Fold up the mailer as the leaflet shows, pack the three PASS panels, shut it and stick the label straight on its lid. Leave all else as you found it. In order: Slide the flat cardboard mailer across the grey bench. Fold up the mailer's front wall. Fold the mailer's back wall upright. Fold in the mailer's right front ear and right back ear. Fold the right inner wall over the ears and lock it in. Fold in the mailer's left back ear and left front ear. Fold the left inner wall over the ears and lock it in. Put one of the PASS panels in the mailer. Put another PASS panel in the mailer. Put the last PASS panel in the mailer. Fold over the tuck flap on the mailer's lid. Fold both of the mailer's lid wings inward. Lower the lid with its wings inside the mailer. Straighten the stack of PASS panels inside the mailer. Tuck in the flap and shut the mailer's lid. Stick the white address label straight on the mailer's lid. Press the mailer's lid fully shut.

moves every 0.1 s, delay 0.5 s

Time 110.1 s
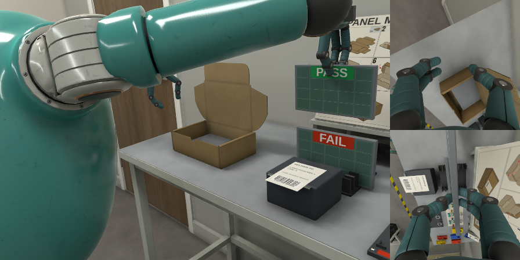C517 R576523434505600504577494564005t500490645i512511646m488512646e544489369 L472552533525594524593470520052t500535645i512466647m488466647e384500533

R466511536502500498500
R466510537502500498500
R466510537502500498500
R466511537502500498500
R466511538503500498500
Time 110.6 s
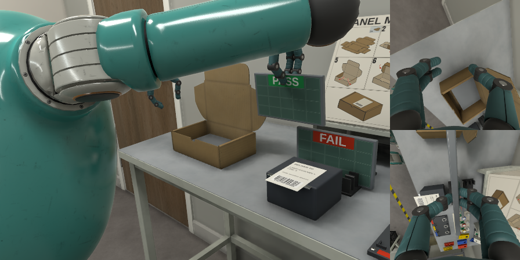C517 R552528443510599508578487561005t500490645i512511646m488512646e545492366 L473552533525594524593470520052t500535645i512466647m488466647e384500533

R467511537503500497500
R467511537502500497500
R467510537502500498500e483501538
R467511537502499498500e481501537
R468511538503499497500e478503537
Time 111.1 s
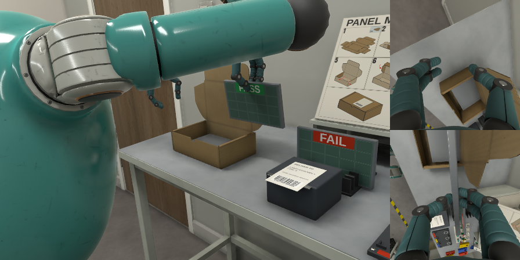C517 R532534465515598512577481561005t500490645i512511646m488512646e541495388 L473552533525594524593470520052t500535645i512466647m488466647e384500533

R470512536503500497500e477504534
R482506523
R494502507
hold
hold
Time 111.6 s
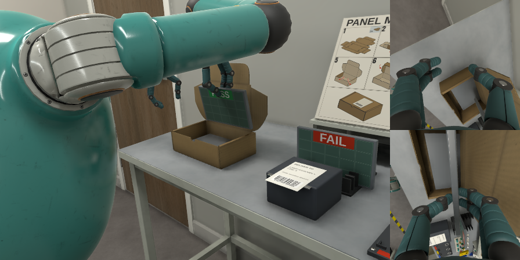C517 R516540483519597515576476561005t500490645i512511646m488512646e534496404 L473552533525594524593470520052t500535645i512466647m488466647e384500533

R500499500
hold
hold
R502515503505502494500
R504531505509504488500
